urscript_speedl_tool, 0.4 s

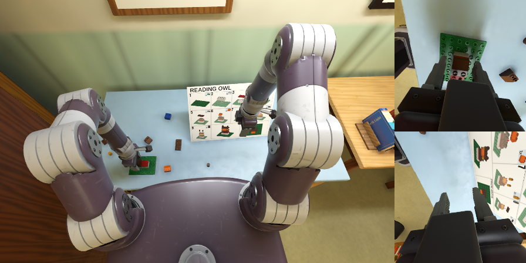R 195 709 402, 0 100 0, -1 0 100, 49. L -292 876 306, 0 100 1, -1 -1 100, 54. Base. Camera 923, 0 88 48, 100 0 0

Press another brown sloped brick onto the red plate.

speedl(in_tool([0.000, 0.000, 0.000, 0.00, 0.00, 0.00]), a=5) # right
rq_move(122) # right
speedl(in_tool([0.001, 0.000, -0.036, 0.00, 0.00, 0.00]), a=5) # left
rq_move(109) # left
set_base([0.000, 0.000, 0.000])
